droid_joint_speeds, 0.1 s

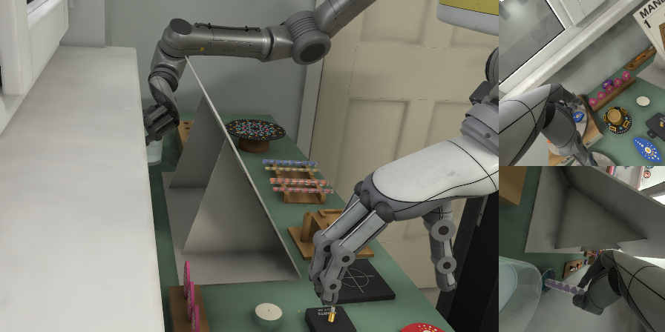R joints 29 28 -22 74 95 -64 -143, 693 -144 99, 68 50 -54, -61 79 -4, 3, tips 16 36 134, 17 62 135, 7 49 68, -11 46 61. L joints -16 41 10 131 36 -76 16, 434 469 198, 0 0 -100, -100 0 0, 104, tips 9 10 133, 25 -112 135, 6 -113 135, -11 -113 131. Torso joints 844. Base. Camera 647 840 463, -18 -91 -38, -98 16 9

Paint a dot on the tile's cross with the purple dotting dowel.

[0.13, 0.19, 0.08, 0.00, 0.24, -0.43, -0.10, 1.00, 0.000, 0.000, 0.000, 0.000, 0.000, 0.000, 0.000, 0.000, 0.000, 0.000, 0.000, 0.000, 0.00, 0.00, 0.00, 0.00, 0.00, 0.00, 0.00, 0.00, 0.000, 0.000, 0.000, 0.000, 0.000, 0.000, 0.000, 0.000, 0.000, 0.000, 0.000, 0.000, -0.002, 0.000, 0.000, 0.00]
